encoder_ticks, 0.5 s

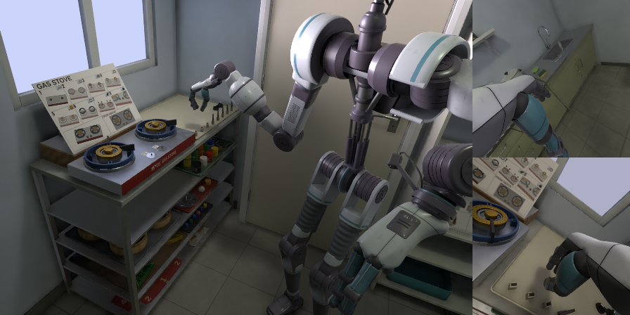R joints -3 14 74 121 21 -89 0, 174 -787 138, 3 -6 -100, 50 -87 6, 19, tips 21 38 153, 30 78 155, 6 78 154. L joints 69 92 -64 131 61 -58 47, 520 422 292, 0 0 -100, -100 0 0, 119, tips 22 14 152, 30 -130 154, 6 -130 154. Torso joints 552. Base. Camera 956 575 755, -53 -68 -50, -81 58 7
2018,2211,2894,3426,2292,1040,2047,19,21,38,153,30,78,155,6,78,154,2836,3098,1325,3534,2745,1390,2588,119,22,14,152,30,-130,154,6,-130,154,552,0,0,2048

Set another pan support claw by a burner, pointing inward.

1897,2233,3006,3309,2598,1096,1768,19,21,38,153,30,77,155,6,78,154,2836,3097,1325,3534,2745,1389,2588,119,22,14,152,30,-130,154,6,-130,154,552,0,0,2048
